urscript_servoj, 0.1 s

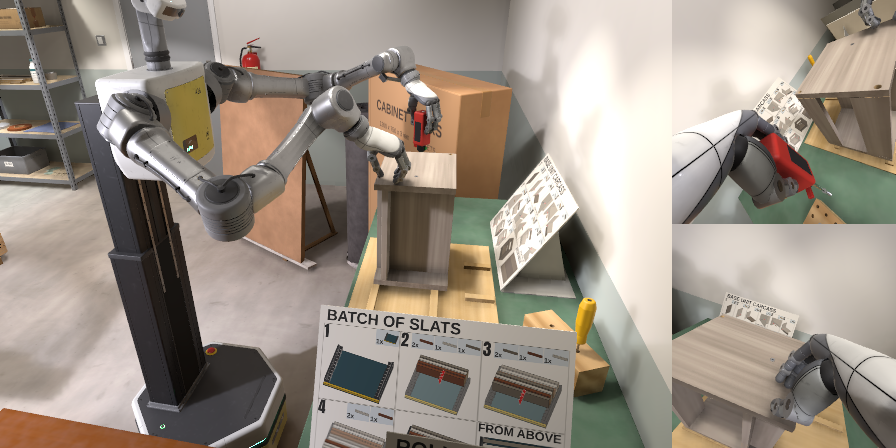R joints 59 43 -46 115 45 -81 80, 683 -70 1076, 3 35 -93, 100 -3 3, 24, tips 15 31 134, 24 70 136, 7 71 135, -11 71 131. L joints 56 58 -31 91 76 -73 0, 745 332 1080, 3 -1 -100, -82 57 -3, 35, tips 14 -25 133, 26 -75 135, 10 -77 136, -11 -63 129. Torso joints 861. Base. Camera 807 -1200 1509, -20 87 -45, 98 21 -3
servoj([1.0284, 0.7497, -0.7996, 2.0011, 0.7894, -1.4173, 1.3921]) # right
rq_move(197) # right
set_thumb([0.015, 0.031, 0.134]) # right
set_index([0.024, 0.070, 0.136]) # right
set_middle([0.007, 0.071, 0.135]) # right
set_ring([-0.011, 0.071, 0.131]) # right
servoj([0.9695, 1.0163, -0.5459, 1.5874, 1.3280, -1.2788, 0.0051]) # left
rq_move(169) # left
set_thumb([0.014, -0.025, 0.133]) # left
set_index([0.026, -0.075, 0.135]) # left
set_middle([0.010, -0.077, 0.136]) # left
set_ring([-0.011, -0.063, 0.129]) # left
set_torso([0.861])
set_base([0.000, 0.000, 0.0000])

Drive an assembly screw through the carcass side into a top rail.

servoj([1.0088, 0.7420, -0.8005, 1.9834, 0.8024, -1.3957, 1.3883]) # right
set_thumb([0.016, 0.030, 0.134]) # right
set_middle([0.007, 0.070, 0.135]) # right
set_ring([-0.013, 0.085, 0.135]) # right
servoj([1.0320, 1.0138, -0.5441, 1.6532, 1.3339, -1.3474, 0.1037]) # left
rq_move(205) # left
set_thumb([0.012, -0.075, 0.109]) # left
set_index([0.022, -0.044, 0.122]) # left
set_middle([0.007, -0.060, 0.130]) # left
set_ring([-0.011, -0.069, 0.131]) # left
set_torso([0.860])
set_base([0.000, 0.000, 0.0001])
